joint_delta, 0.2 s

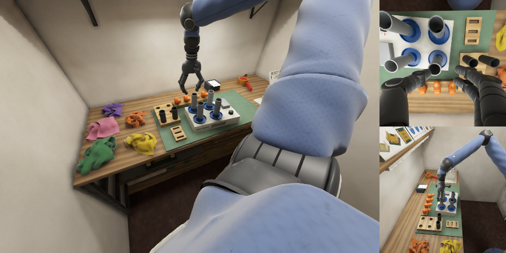R joints -16 127 7 111 -65 27 62, 612 -600 241, 2 -1 -100, 45 89 0, 53, tips 0 -38 176, 15 37 178, -15 37 178. Torso joints 610. Base. Head -46 44. Camera 109 -68 629, 50 -51 -70, -72 -69 0

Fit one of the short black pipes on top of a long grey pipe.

R452523547507521506535500t500500500i500500500m500500500
